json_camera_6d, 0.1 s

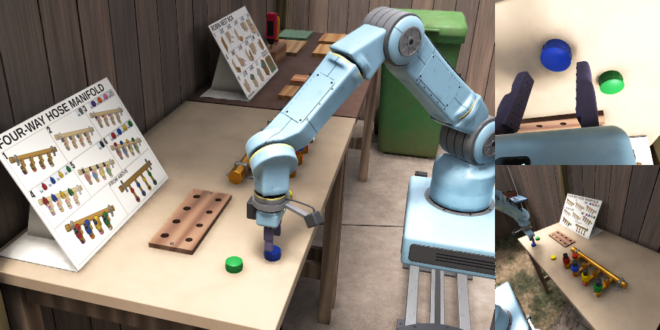R 44 156 1087, 0 90 44, -30 41 -86, 50. Camera 662, 0 -90 -44
{"arm": {"position": [0.044, 0.156, 1.087], "rotation": [0.953, 0.134, -0.273, -0.304, 0.414, -0.858], "gripper": 0.050}}

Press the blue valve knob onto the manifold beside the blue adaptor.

{"arm": {"position": [0.044, 0.158, 1.089], "rotation": [0.952, 0.135, -0.275, -0.306, 0.413, -0.858], "gripper": 0.050}}
